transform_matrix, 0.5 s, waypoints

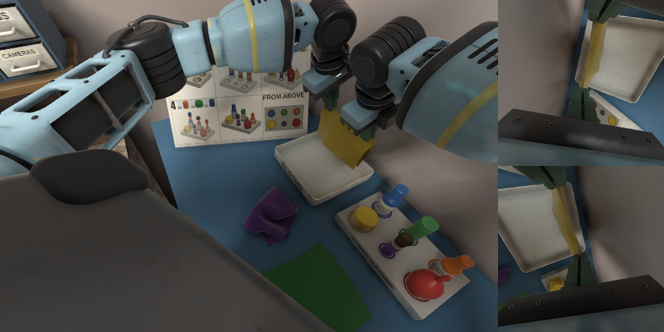R 631 38 143, 34 -17 -92, 82 -42 38, 2. L 680 147 147, 33 -17 -93, -83 42 -37, 2. Base. Head 36 52. Camera 189 44 482, 50 36 -79, 59 -81 0
right matrix: 0.454 0.822 0.343 0.631 0.891 -0.422 -0.168 0.038 0.007 0.382 -0.924 0.143; gripper: 0.002
left matrix: -0.457 -0.827 0.327 0.680 -0.890 0.425 -0.167 0.147 -0.001 -0.368 -0.930 0.147; gripper: 0.002
base: 0.000 0.000 0.000
head: 0.629 0.908

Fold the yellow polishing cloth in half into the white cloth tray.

right matrix: 0.456 0.813 0.362 0.648 0.890 -0.416 -0.185 0.029 0.000 0.407 -0.913 0.127; gripper: 0.000
left matrix: -0.455 -0.806 0.379 0.706 -0.890 0.416 -0.186 0.136 -0.008 -0.422 -0.907 0.130; gripper: 0.001
head: 0.627 0.908
